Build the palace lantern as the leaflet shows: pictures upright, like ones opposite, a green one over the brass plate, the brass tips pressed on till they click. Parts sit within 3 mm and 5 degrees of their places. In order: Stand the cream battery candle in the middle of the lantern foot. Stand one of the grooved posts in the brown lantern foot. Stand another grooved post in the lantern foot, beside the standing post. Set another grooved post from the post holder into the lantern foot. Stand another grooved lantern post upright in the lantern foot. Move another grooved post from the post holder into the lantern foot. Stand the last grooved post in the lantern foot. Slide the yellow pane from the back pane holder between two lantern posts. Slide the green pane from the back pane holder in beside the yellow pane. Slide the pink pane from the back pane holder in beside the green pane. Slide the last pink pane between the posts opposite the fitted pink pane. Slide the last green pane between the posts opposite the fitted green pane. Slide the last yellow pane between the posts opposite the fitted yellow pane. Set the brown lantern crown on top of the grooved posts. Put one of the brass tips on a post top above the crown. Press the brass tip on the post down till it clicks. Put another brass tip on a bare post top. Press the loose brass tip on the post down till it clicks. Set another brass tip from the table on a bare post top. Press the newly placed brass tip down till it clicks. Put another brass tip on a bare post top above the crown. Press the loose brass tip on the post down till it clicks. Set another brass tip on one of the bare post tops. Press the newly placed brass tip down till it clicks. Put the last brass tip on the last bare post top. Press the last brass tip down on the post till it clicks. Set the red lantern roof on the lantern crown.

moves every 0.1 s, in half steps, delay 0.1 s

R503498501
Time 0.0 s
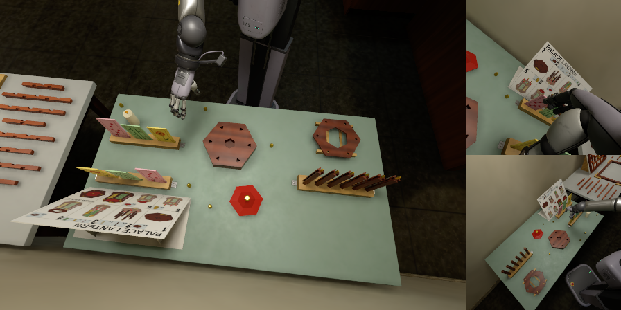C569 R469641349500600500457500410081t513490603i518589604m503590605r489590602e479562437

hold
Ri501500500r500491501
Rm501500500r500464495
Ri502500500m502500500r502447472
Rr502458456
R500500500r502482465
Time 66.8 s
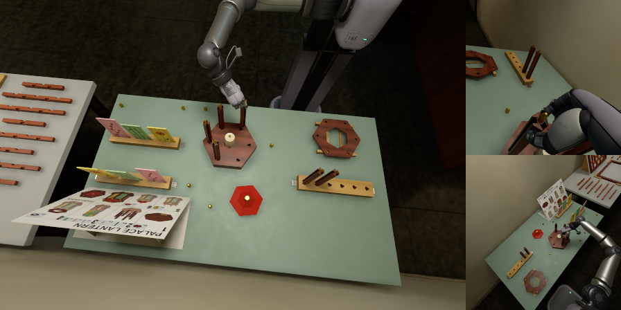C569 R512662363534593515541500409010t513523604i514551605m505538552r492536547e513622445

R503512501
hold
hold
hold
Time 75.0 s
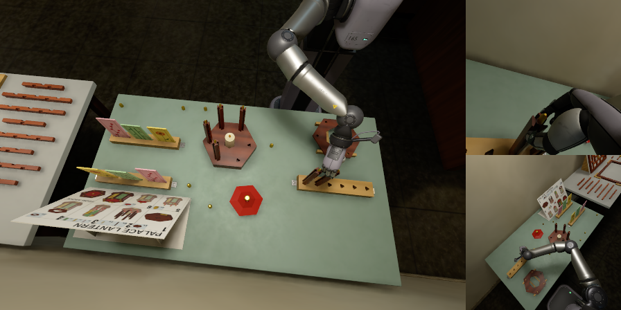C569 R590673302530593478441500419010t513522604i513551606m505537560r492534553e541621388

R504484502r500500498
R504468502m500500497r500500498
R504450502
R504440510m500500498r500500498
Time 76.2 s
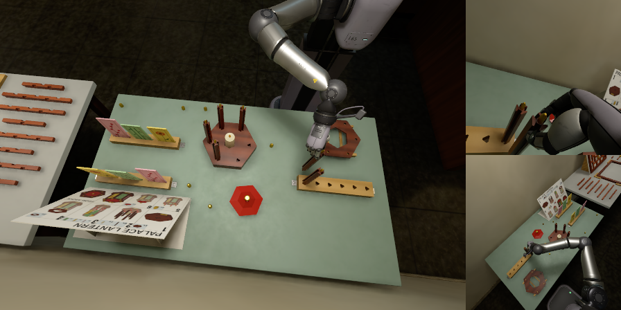C569 R566661317530593478441500419010t513522604i514551606m505537553r492535547e524616406

R354488527
R354488527
R354488527500498500500
R354488527
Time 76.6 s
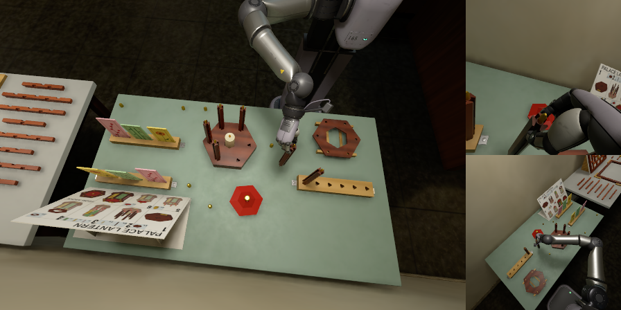C569 R542659321530593478442500419010t513522604i514551606m505538552r492536546e517617419

R354488527
R354488527
R360490525
R370496523
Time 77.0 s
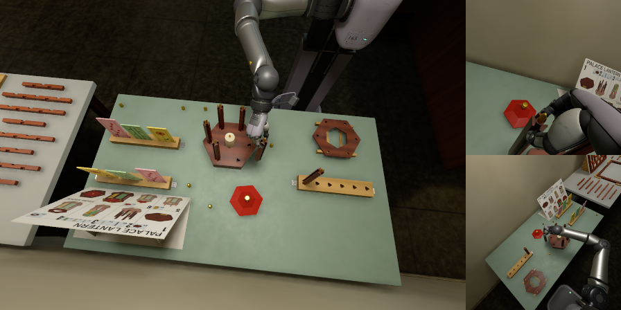C569 R522658324531593478442500419010t513522604i514551606m505538552r492536546e515618428

R405512518
R443526510
R475530506
R492524503
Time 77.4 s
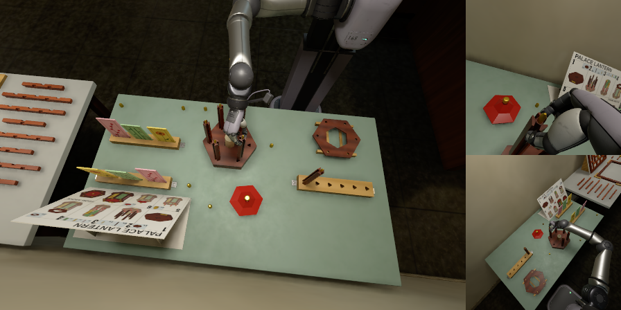C569 R510661326531593478442500419010t513522604i514551606m505538552r492536546e514619430

R498516501t502512497
R501512502
hold
hold
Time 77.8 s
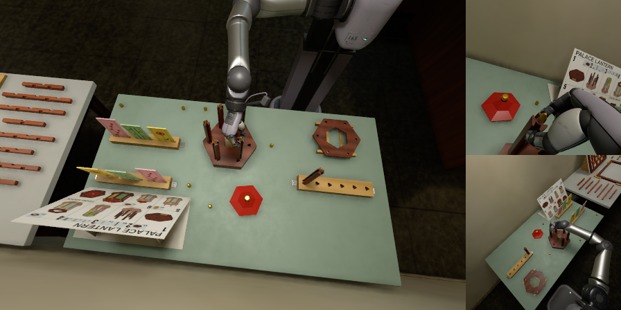C569 R509664326530593478442500419010t513522604i514551606m505538552r492536546e514620431

hold
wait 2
R502500499
R501502497500498500500
R501504497
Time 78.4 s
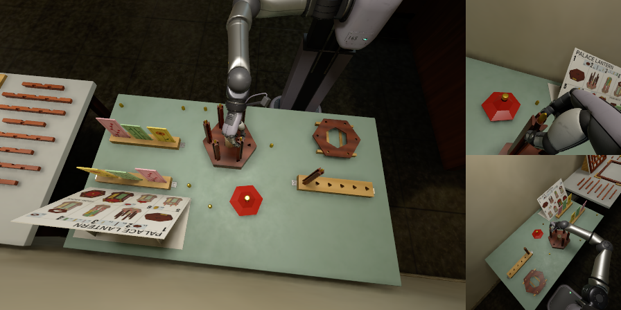C569 R509664326531593478442500418010t513522604i514551606m505538552r492536546e514620430

R498504497
R498506497500498500500
R498506497500496500500
R499508498
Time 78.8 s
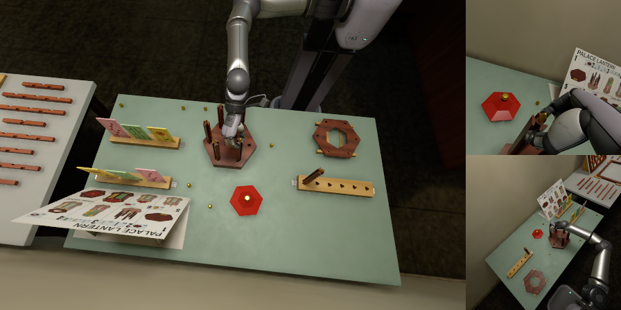C569 R509665326531593479443500418010t513522604i514551606m505538552r492536546e514620429

R500510500
R503512501
R503514501
R503514501
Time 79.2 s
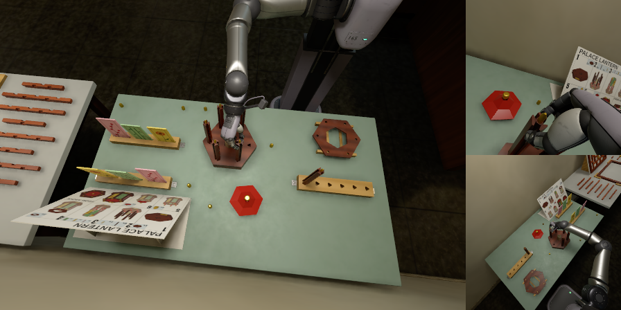C569 R508667325531593479444500417010t513522604i514551606m505538552r492536546e514620429

R503514501e499510498
R503514501
R503514501
R503512501
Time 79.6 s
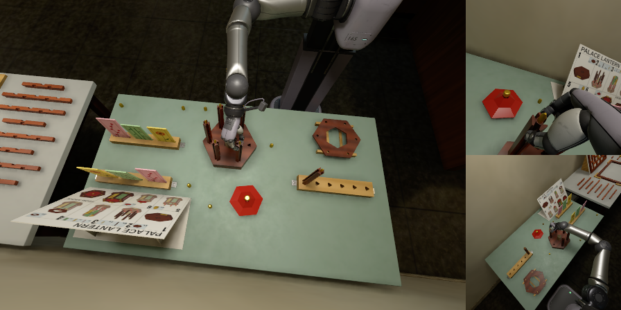C569 R508670325531593479444500417010t513522604i514551606m505538552r492536546e514621429

R503512501
R503510501501500502500
hold
hold
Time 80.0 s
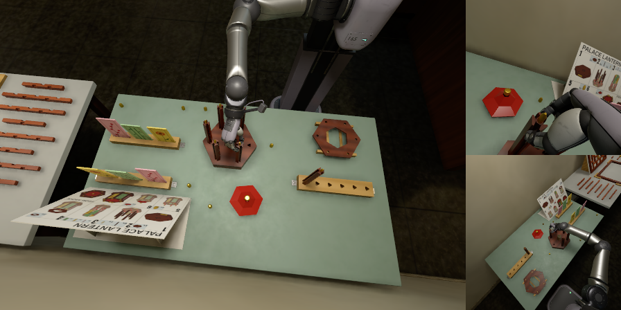C569 R508671325531593479444500417010t514522604i514551606m505538552r492536546e514622429

hold
Rt501511497i501489496
Rt501505499i501495498
R503500501t500499500i501500500
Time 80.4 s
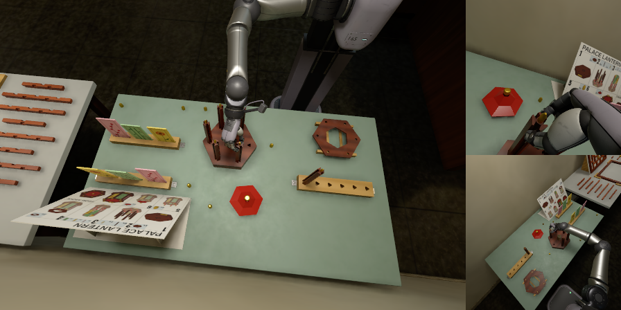C569 R508671325531593479444500417011t514521605i513551606m505538552r492536546e514622429

R503498501t499499500i500502500
R503492501t499497500i499503500
R503476501t499497500i499504500
R503456501t500492500i500511500m500499502r500499503
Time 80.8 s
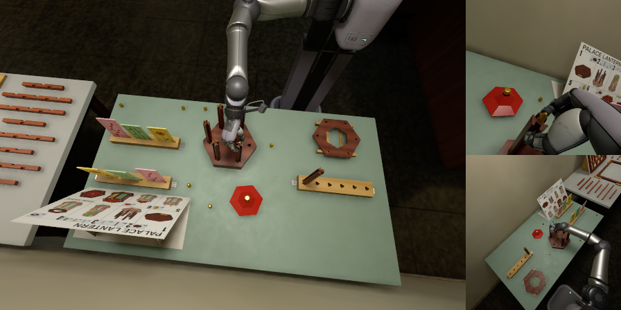C569 R508671325531593480444500417015t513519605i513554606m505538552r492536546e514621429

R504432500t500491500i500513500m500500504r500499504
R514420496t500495500m500499507r500500505
R548432486m500499506r500499505
R589456472500502500500i500501500m500499505r500499504
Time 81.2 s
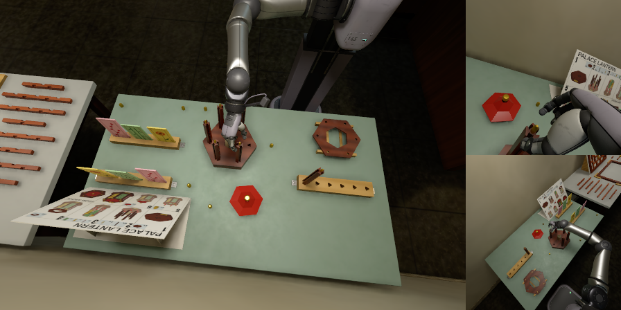C569 R510660325531593479444500417028t513511605i513567606m505537559r492535552e514619429

R623480462m500500503r500499503e509494459
R640492456e514496448
R646500454m500500501r500500501e519496440
R648502453e525490435
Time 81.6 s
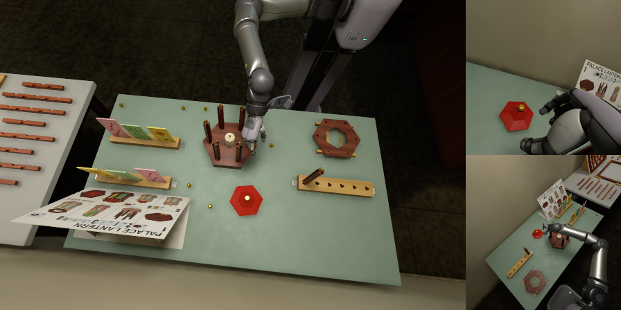C569 R533658317530593479443500418028t513511605i513567606m505537562r492534555e516618422

R649504455497502499500
R649502455
R649502455
R649502455500502500500
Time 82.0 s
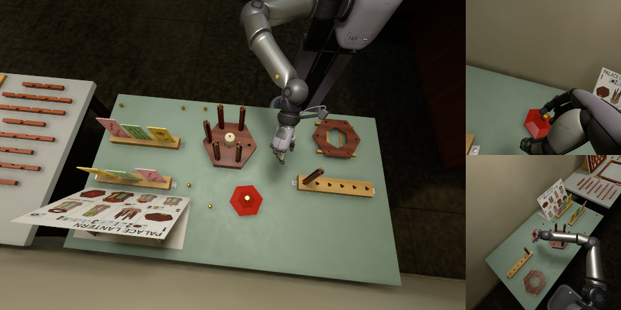C569 R556659310530593478442500418028t513511605i513567606m505537562r492534555e522616409

R643504456e561496414
R632506458
R599516470
R565528483
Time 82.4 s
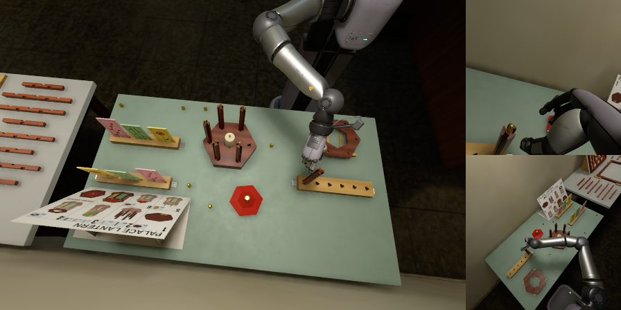C569 R575660304530593478442500419028t513511605i513567606m505537562r492534555e532615396

R531526492
hold
hold
hold
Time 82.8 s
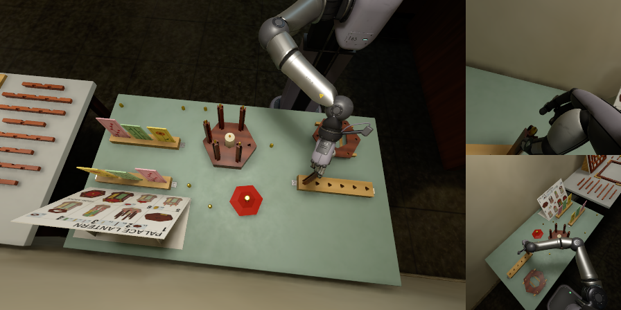C569 R577663303530593478442500419028t513511605i513567606m505537562r492534555e534616394

hold
R502510503t500504500i500495500
R503522505500502500500t500505500
R503536505i500494500
R503544505t499505500i499494500
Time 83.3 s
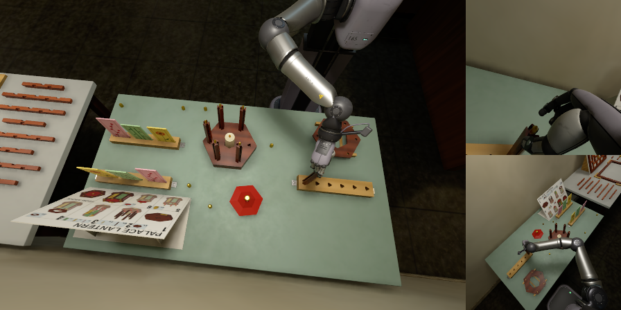C569 R577665303530593478442500419022t513515605i513563606m505537562r492534555e534617394

R502544503t499504500i499493500
R501538502t500504500i500493500
R501524502t500505500i501492500
R503512501t500505500i501492500
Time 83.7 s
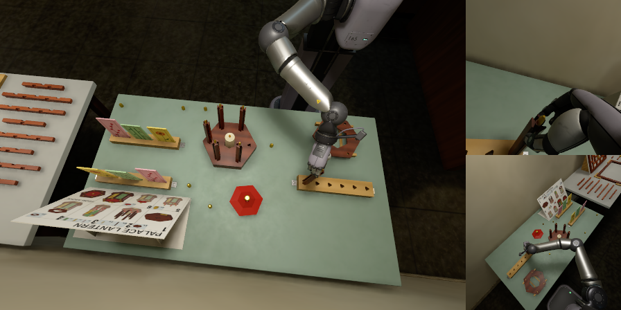C569 R577673304530593478441500419012t513520605i513554606m505537562r492534555e534619393

Rt500505500i501492500
Rt500504499i501494498
Rt500508498i501491496m500500498r500500499
Rt501513496i502488494m500500497r500500497
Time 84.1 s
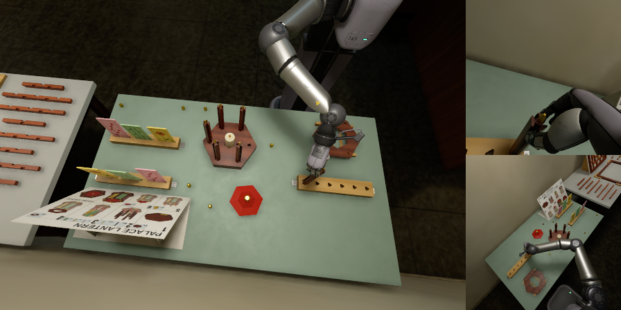C569 R577673303530593478441500419011t513521605i513551606m505537562r492534555e534620393

Ri502488496
R501496502m500500497
R501482502r500500498
R501466502
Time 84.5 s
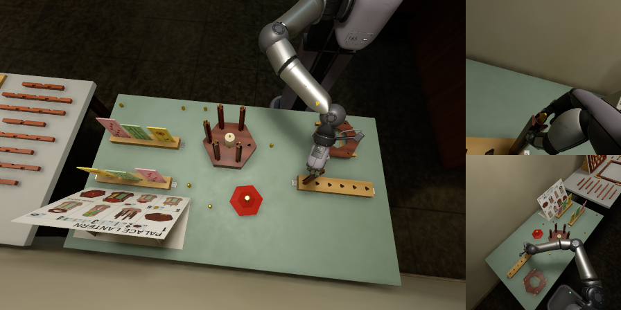C569 R577673304530593478441500419010t513522604i513551606m505537558r492534552e534619393

R501448502497496499500t501511497m500500497r500500498
R497440507498490501500
R473446522500478500500r500500498e465488539
R448456538500468500500m500500498r500501498
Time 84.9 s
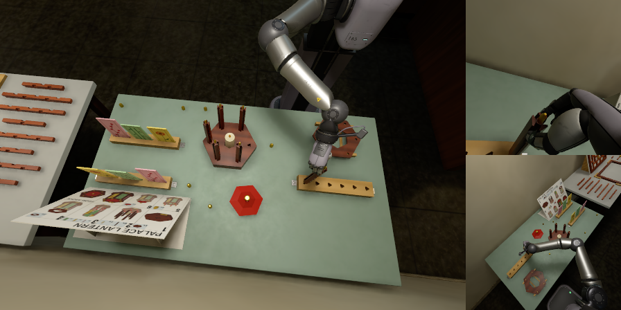C569 R577666304531593478443499418010t513522604i513551606m506537555r492534550e532616395

R421470555500458500500
R407478566500450500500
R401482572500448500500m500501498r500501499
R398486574500446500500
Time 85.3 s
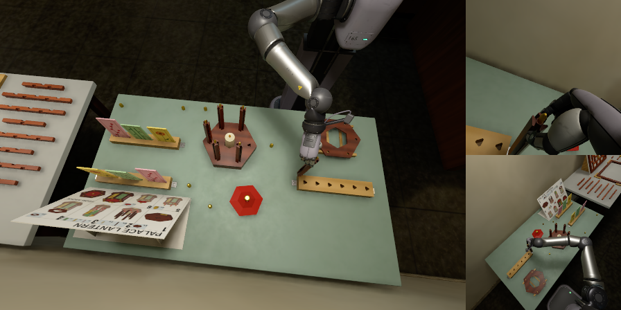C569 R565662312535593486463500407010t513522604i513551606m506537554r492535548e522617409

R400486573498446501500
R397486573497446499500
R397486573497446499500
R397488573500446500500
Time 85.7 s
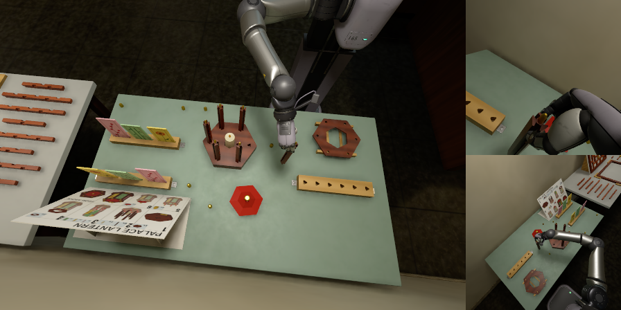C569 R549660324537593496491500400010t513522604i513551606m506538552r492536547e516619423

R400488573498444501500
R401488572498444501500
R405490570498446501500
R411496566500450500500
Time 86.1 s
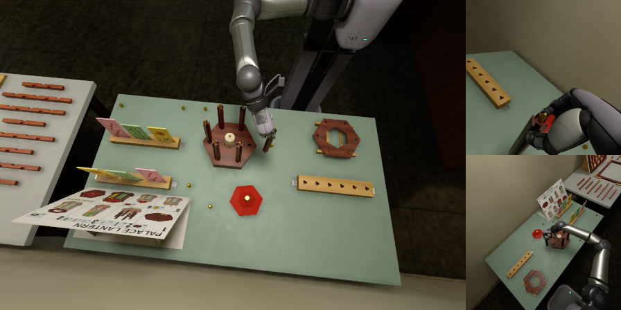C569 R530658337536593508523500403010t513522604i513551606m506538552r492536547e514620429

R436510548500460500500
R462524529500472500500
R484528512e501512490
R496526505e500512496
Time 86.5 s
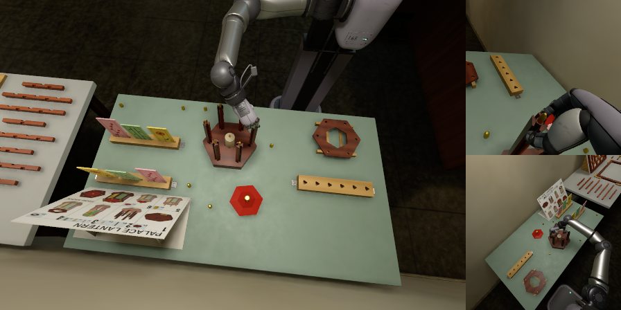C569 R522660343535593514539499408010t513522604i513551606m506538552r492536547e514620429

R501518502
R503512501
hold
R503502501
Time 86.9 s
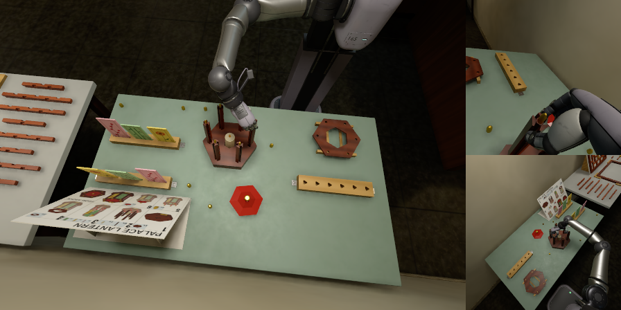C569 R521663343534593515541500409010t513522604i513551606m506538552r492536547e514622428

hold
hold
R503500501
R502504499501498502500
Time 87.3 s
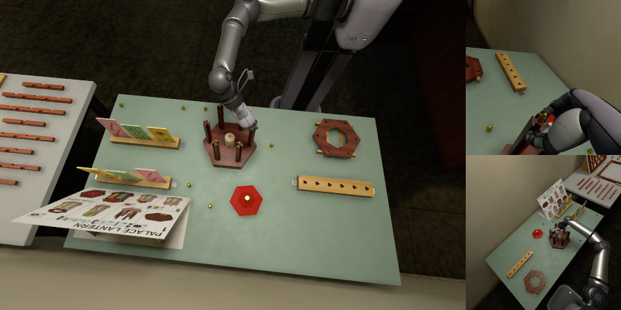C569 R522664343534593515541500409010t513522604i513551606m506538552r492536547e514622428

R502506496
R501508494
R501510494503498501500
R501512497
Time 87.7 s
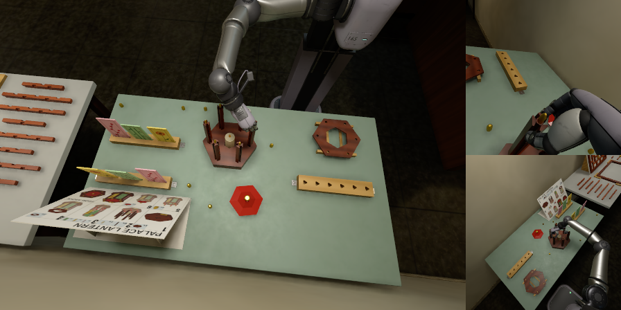C569 R521665343534593516542501409010t513522604i513551606m506538552r492536547e515622427

R502514499
R502514499
R503514501
R503512501
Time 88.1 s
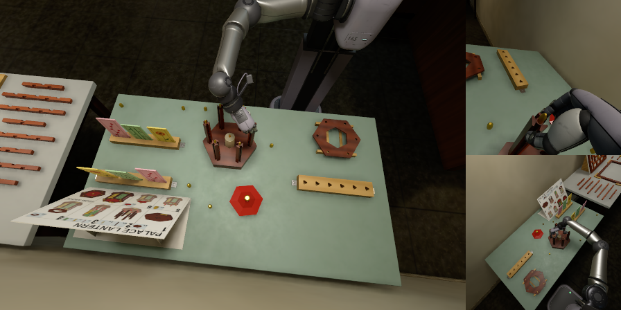C569 R521667342534593517542501409010t513522604i513551606m506538552r492536547e515622426

R503514501
R503514501
R503514501
R503514501
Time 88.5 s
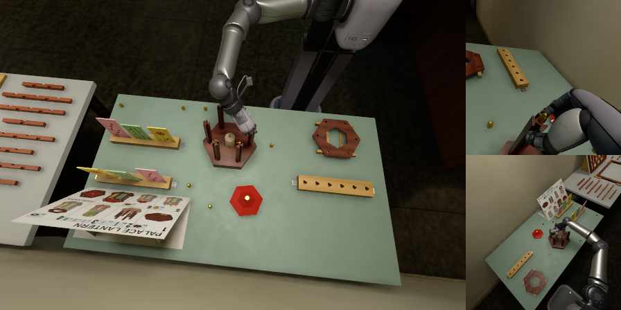C569 R521670342534593517542501409010t513522604i513551606m506538552r492536547e515623426

R503512501
hold
R501504502
hold
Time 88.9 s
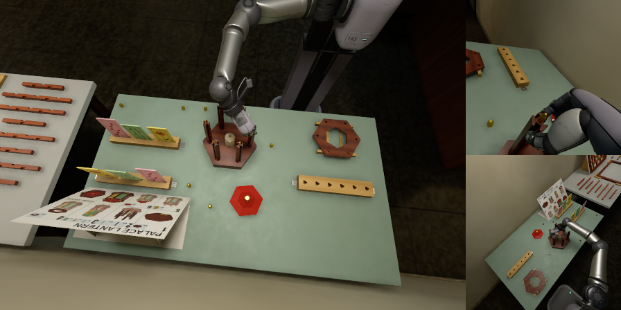C569 R522672342534593517542501409010t513522604i513551606m506538552r492536547e515623426

hold
R502498499
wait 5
R501498502t501506499i501493498
Rt500501500i500499500
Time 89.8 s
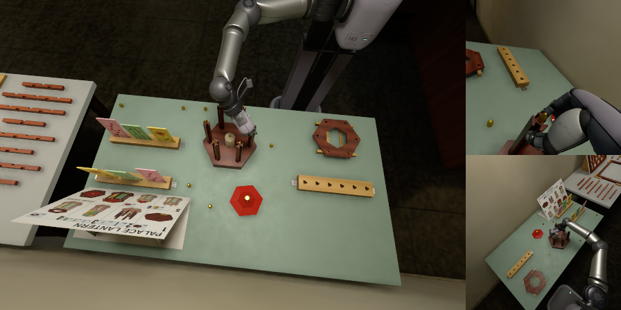C569 R522671342534593517542501409011t513521604i513551606m506538552r492536547e515623425

R501496502t500499500i500501500
R501490502t500498500i500503500
R503478501t500497500i500504500
R503460501t500493500i500510500m500500502r500499502
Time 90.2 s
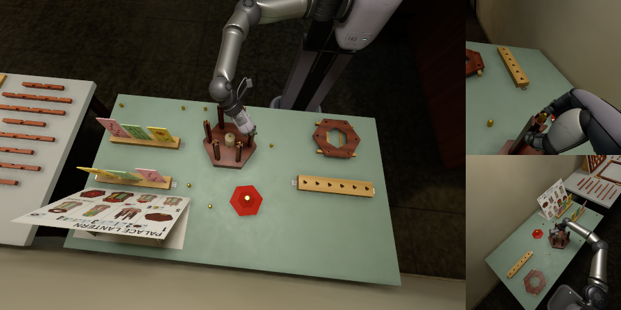C569 R521670342534593517542501409015t513519604i513554606m506538552r492536547e515623426

R503440501498502501500t500490500i500513499m500499506r500499504
R505428497498502504500t500494500m500498506r500499504
R517424470496508512500t500498500m500499506r500499505
R530432443495512518500m500500504r500499504
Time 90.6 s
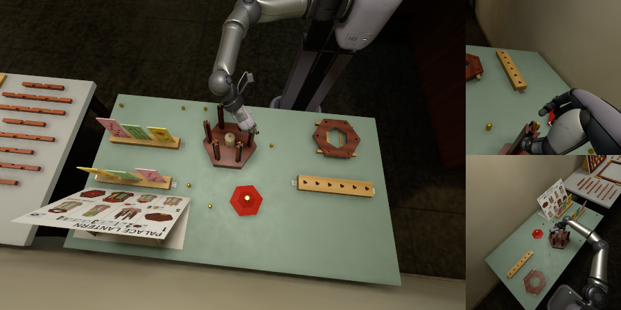C569 R521662342533593516541501409027t513511605i513566605m506536558r492535551e515620426

R542444414493516523500m500500503
R547458406494518525500
R539482420495516522500r500500501
R527502445495512518500
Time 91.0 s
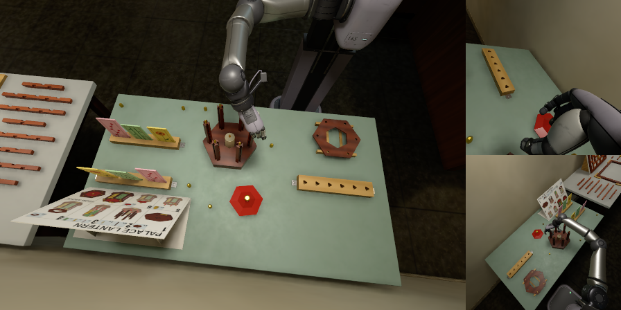C569 R527654330523597511534503406027t513512605i513567605m506536562r492534555e518616418

R515510471
hold
hold
hold
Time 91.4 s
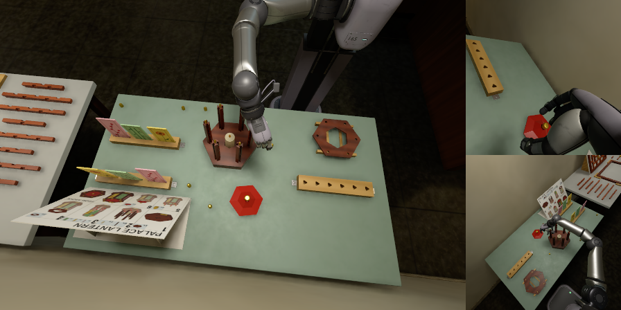C569 R529655324517598509530503405027t513512605i513567605m506536562r492534555e519616416

hold
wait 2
Rt500498500i500503501m499500504
Rt500491501i502511501m499504519
Rt500483500i505517500m499523537
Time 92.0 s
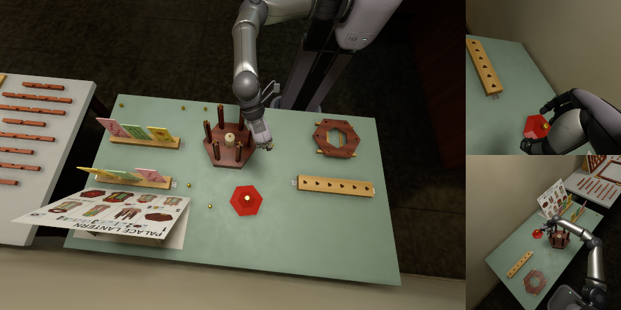C569 R529655324517598508530503405033t513509605i513572606m505536569r492534555e519616416

Rt500481499i505517499m500544537
Rt500487498i505511498m500547522
Rm502530505
Rm501515499
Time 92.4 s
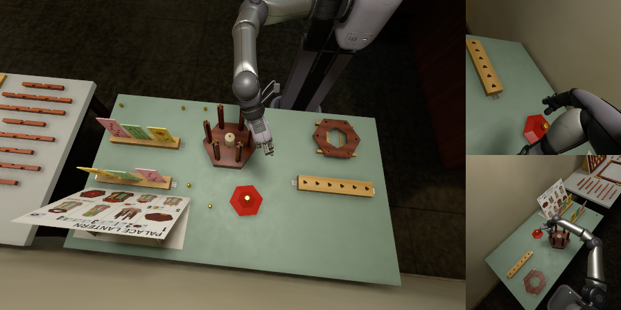C569 R529655324517598508530503405081t513490604i520587605m505584606r492534555e519616416

Rm501506500
B500499500
Rm500501500 B501491497
B503476492
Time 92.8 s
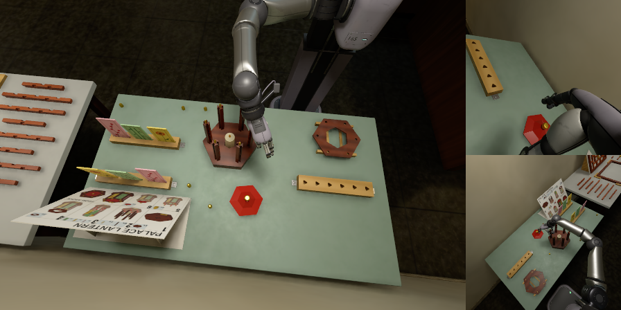C569 R528655324517598508529503404081t513490603i520587605m506590605r492534555e518616416

B504460487
B505449485
B505447484
B505451485
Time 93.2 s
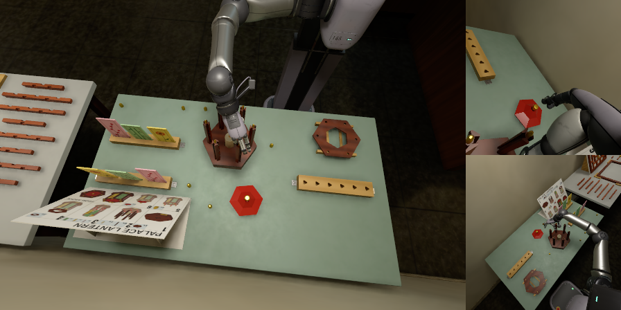C569 R503656329518598508526503403081t513490603i520587605m505590605r492534555e497616420

B504463488
B502480493
B502493497
B505493497
